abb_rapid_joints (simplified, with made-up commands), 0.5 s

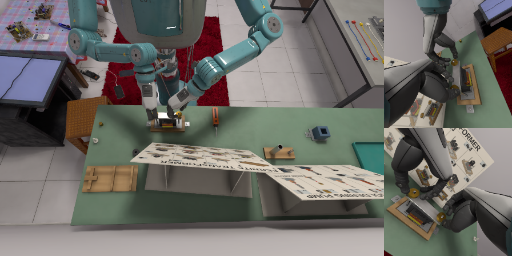R joints 47 11 -59 99 10 -92 59, 496 -16 912, 0 0 -100, 100 1 0, 16, tips 7 32 123, 23 66 125, 6 60 122. L joints 63 35 -72 95 69 -54 -9, 496 79 913, 0 0 -100, -47 88 0, 20, tips 24 -28 124, 26 -66 126, 5 -61 124. Torso joints 349. Base. Camera 868 86 1558, -42 6 -90, 3 100 6
T_ROB_R: MoveAbsJ [47.2,10.6,-59.1,99.0,9.7,-91.8,59.1], v10, fine, tool0;
T_ROB_R: g_MoveTo 16.4;
T_ROB_R: Set_thumb [7.5,31.6,122.6];
T_ROB_R: Set_index [23.1,66.0,124.5];
T_ROB_R: Set_middle [6.4,60.1,122.5];
T_ROB_L: MoveAbsJ [63.3,35.5,-71.6,95.1,69.4,-53.8,-8.6], v10, fine, tool0;
T_ROB_L: g_MoveTo 20.4;
T_ROB_L: Set_thumb [23.8,-28.4,124.0];
T_ROB_L: Set_index [25.9,-66.1,126.0];
T_ROB_L: Set_middle [5.2,-61.4,124.4];
Set_torso [348.9];
Set_base [0.0,0.0,0.0];

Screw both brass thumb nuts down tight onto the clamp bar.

T_ROB_R: MoveAbsJ [45.4,20.3,-47.8,113.3,25.4,-90.7,52.0], v150, fine, tool0;
T_ROB_R: g_MoveTo 45.8;
T_ROB_R: Set_thumb [14.1,16.6,123.9];
T_ROB_R: Set_index [23.6,77.2,125.4];
T_ROB_R: Set_middle [6.4,77.5,125.5];
T_ROB_L: MoveAbsJ [65.1,43.9,-66.0,101.0,81.4,-58.3,-2.6], v150, fine, tool0;
T_ROB_L: g_MoveTo 46.1;
T_ROB_L: Set_thumb [15.9,-16.4,124.2];
T_ROB_L: Set_index [23.7,-77.9,125.0];
T_ROB_L: Set_middle [6.1,-77.5,125.6];
Set_torso [350.3];
